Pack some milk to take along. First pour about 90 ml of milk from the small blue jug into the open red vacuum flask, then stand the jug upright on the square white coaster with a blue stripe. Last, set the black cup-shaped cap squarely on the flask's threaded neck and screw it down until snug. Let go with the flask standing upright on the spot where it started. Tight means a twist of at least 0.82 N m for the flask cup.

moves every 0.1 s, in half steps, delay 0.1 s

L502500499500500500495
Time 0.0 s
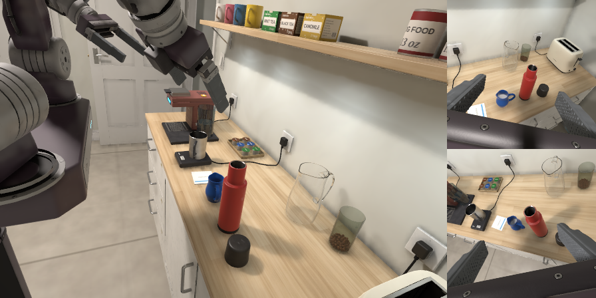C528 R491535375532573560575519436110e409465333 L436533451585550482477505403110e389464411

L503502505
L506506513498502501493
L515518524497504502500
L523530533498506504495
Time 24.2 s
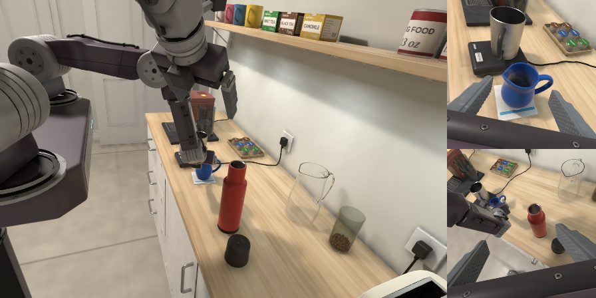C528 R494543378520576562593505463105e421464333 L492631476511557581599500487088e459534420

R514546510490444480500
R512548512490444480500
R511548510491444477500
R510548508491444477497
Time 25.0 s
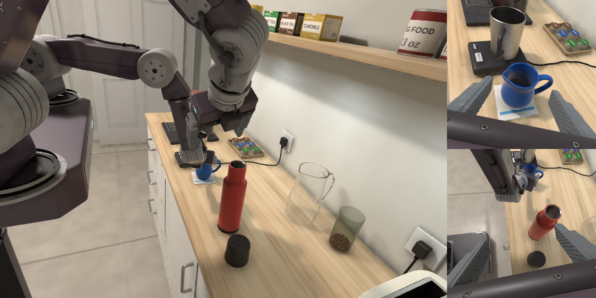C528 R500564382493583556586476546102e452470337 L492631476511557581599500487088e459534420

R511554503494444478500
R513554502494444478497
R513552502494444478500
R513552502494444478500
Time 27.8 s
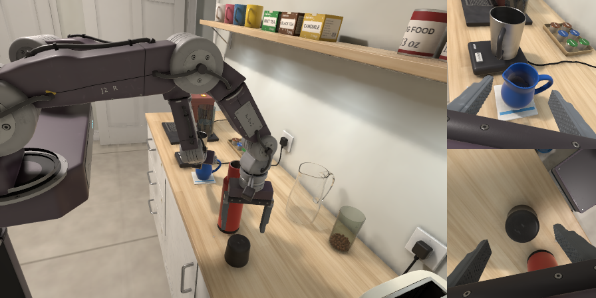C528 R526632385500600500400500500099e485519364 L492631476511557581599500487088e459534420

hold
hold
hold
R494496499
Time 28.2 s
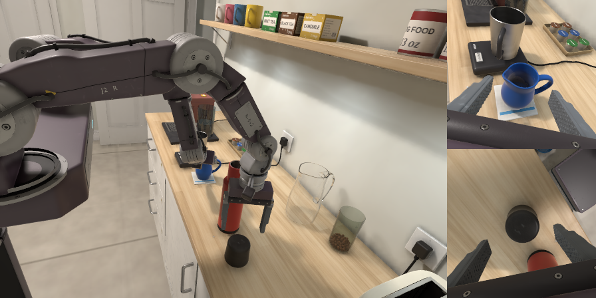C528 R526632385500600500400500501099e485519364 L492631476511557581599500487088e459534420

hold
hold
hold
R498508501
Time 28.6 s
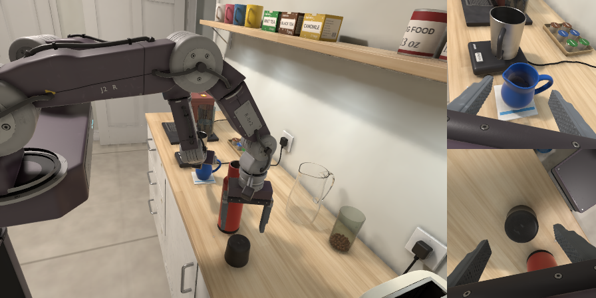C528 R525632385500600500400500501099e485518364 L492631476511557581599500487088e459534420

R498518501
R499532498
R499544498
R499552498
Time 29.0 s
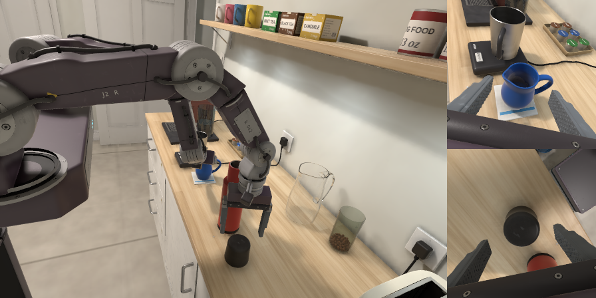C528 R526637385500600500400500501099e485522365 L492631476511557581599500487088e459534420

R497556499
R497552499
R498546501
R498538501
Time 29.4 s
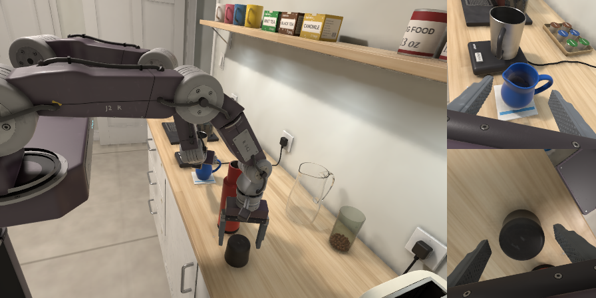C528 R526649385500600500400500501099e487533365 L492631476511557581599500487088e459534420

R497532499
R497522499
R497514499
hold
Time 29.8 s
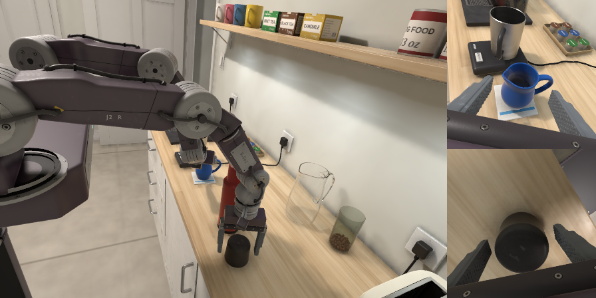C528 R526655385500600500400500501099e487540365 L492631476511557581599500487088e459534420

hold
hold
R499498498499500498460
R499498498499500498460
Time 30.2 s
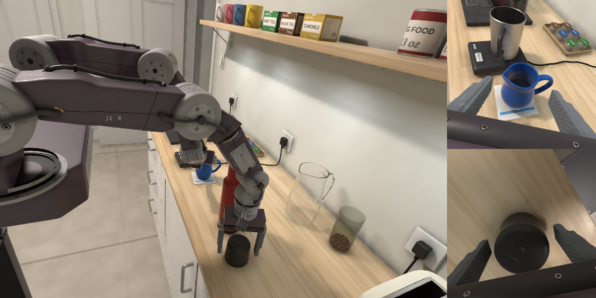C528 R526656385500600500400500501099e486541365 L492631476511557581599500487088e459534420

R498498501500500500460
hold
R497498499500498500478
hold
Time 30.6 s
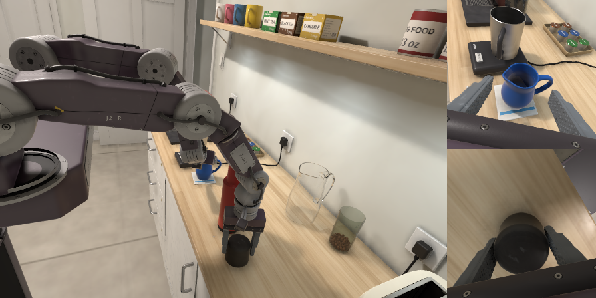C528 R526656385500600500400500501072e486541365 L492631476511557581599500487088e459534420

R497498499500500500500
hold
hold
hold
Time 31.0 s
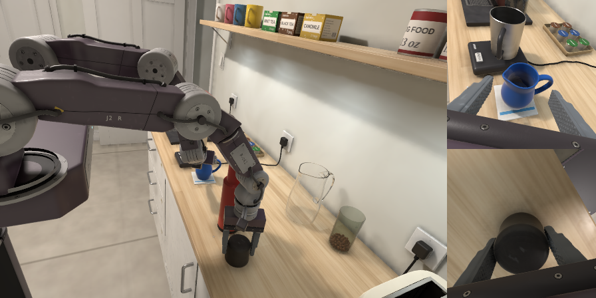C528 R526656385500600500400500500072e486541365 L492631476511557581599500487088e459534420

hold
R497492499 L492498495499496498500
R497484499 L484496489497490495504
R497472499500498500500 L474494481496482493500
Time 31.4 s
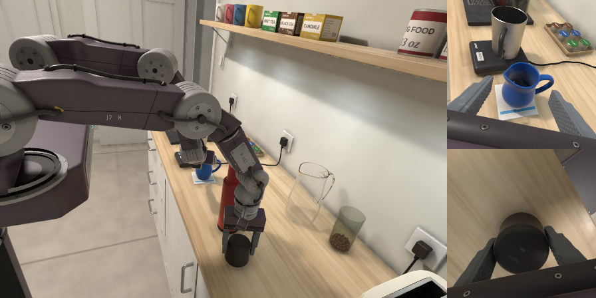C528 R526655385500600500400500500072e486540365 L491631475510557581599499489088e459533420

R498462501500494500500 L465492474495474491506
R499450503500486500500 L453494466494466487500
R500440504500478500500 L441496461492458486500
R501428506498468501500 L430500459491452485500
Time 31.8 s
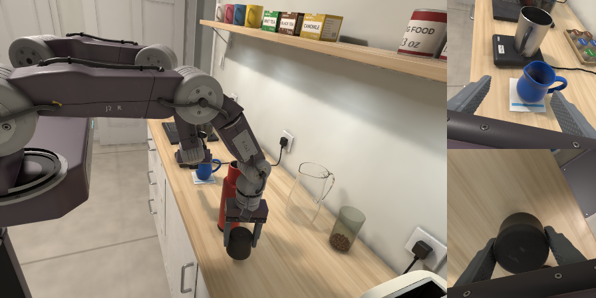C528 R526647385501600500400501493072e487533365 L483630469498561580599490510094e459531417

R501422509498460501500 L424506457489446486503
R499418510498452501500 L423512459487442487500
R500416512500446500500 L426516461486440490500
R500416512500444500500 L431520468488440491500
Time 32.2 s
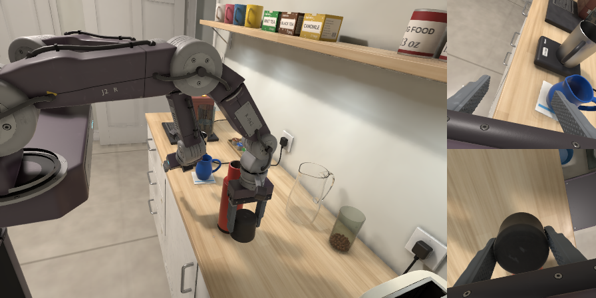C528 R527630387501600500407501462072e485520366 L468632460475568569586483548097e458528415

R499416510498442501500 L437524471488440491504
R498416508498442501500 L445526473488442491500
R495416508498442501500 L453526473488442491500
R494416509500442500500 L463522474488440491500
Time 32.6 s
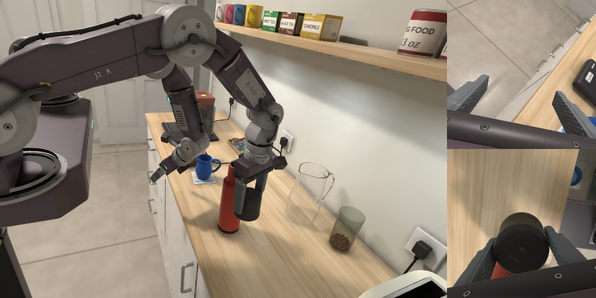C528 R527613389501600500432500427072e481508365 L456637454455575548557483580101e459528420

R490416511501442502500 L473518475489440493503
R484420517501442502500 L483514473489440493500
R478424525498442501500 L492512472489442493500
R470434535498442501500 L501506471489442493500
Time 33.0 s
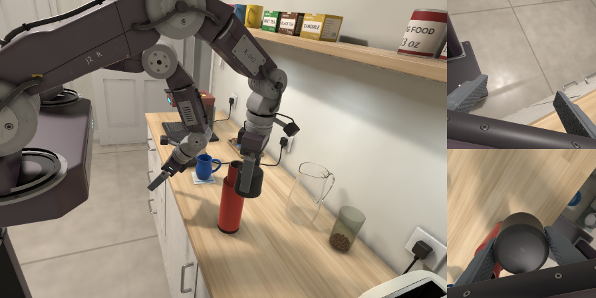C528 R525595392500600500469500405072e476499364 L451641448444581519517488598104e458530429

R464446544500444500500 L509500469487442494500
R460464549501446502500 L518494468487442494500
R456480551501448502500 L522490467486442497500
R460494549501456502500 L528488466486442497500
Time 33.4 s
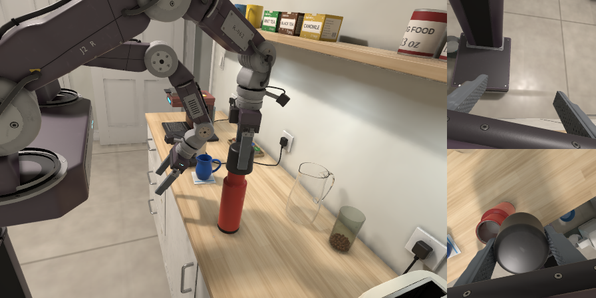C528 R518585402500600500510500400072e470493367 L454641442446583488474497597104e456531439

R464504541500464500500 L534488467486442497500
R472512531500474500500 L535488469483442496500
R478514521501482502500 L536488471482442497500
R487510510503490501500 L540490473482442497500
